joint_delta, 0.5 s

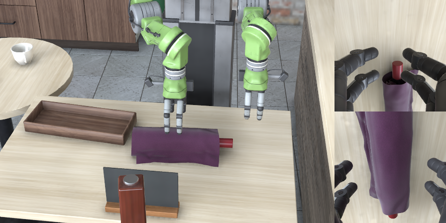R joints -27 1 33 71 131 131 -23, 473 1 119, 3 -1 -100, -100 -5 -3, 103, tips 18 -60 147, 18 59 147, -18 60 146, -18 -59 147. L joints 6 -27 66 66 130 134 -54, 441 233 148, 0 0 -100, 100 2 0, 32, tips 18 24 147, 18 -24 147, -18 -24 146, -18 24 147. Torso joints 823. Base. Camera 1857 231 1069, -82 -15 -55, -17 99 -2

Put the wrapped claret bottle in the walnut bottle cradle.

R500526431482568396561487t500506500i500492499m500490500r500508500 L500499500500500500500500t500500500i500499500m500500500 B501500500
